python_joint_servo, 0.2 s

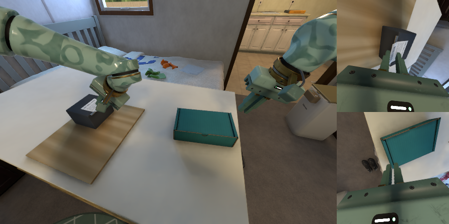R joints 131 39 -103 98 -95 87 31, 582 -154 135, 12 27 -95, -3 96 27, 8. L joints 146 36 -138 112 -133 119 17, 532 338 101, 7 71 -70, 5 70 71, 16. Torso joints 171. Base. Head 14 42. Camera 240 -2 391, 71 20 -67, 25 -97 -2
right.servo_j([2.295, 0.683, -1.800, 1.716, -1.655, 1.521, 0.534])
right.gripper.move(0.008)
left.servo_j([2.553, 0.628, -2.409, 1.955, -2.320, 2.073, 0.303])
left.gripper.move(0.016)
torso.move(0.171)
base.move(0.000, 0.000, 0.000)
head.move(0.250, 0.731)

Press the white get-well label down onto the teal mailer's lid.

right.servo_j([2.299, 0.684, -1.799, 1.718, -1.654, 1.523, 0.534])
right.gripper.move(0.009)
left.servo_j([2.558, 0.630, -2.399, 1.958, -2.329, 2.095, 0.288])
